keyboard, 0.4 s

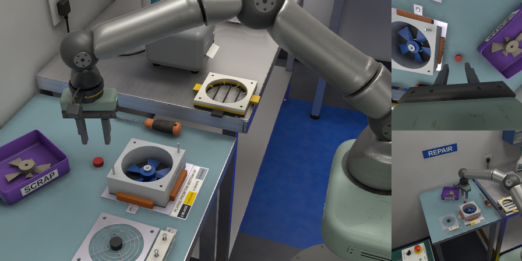R -220 703 799, 0 100 0, -100 0 0, 39. Base. Camera 1586, 0 65 76, 100 0 0

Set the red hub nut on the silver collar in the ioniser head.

> a4 f38 w2 q22
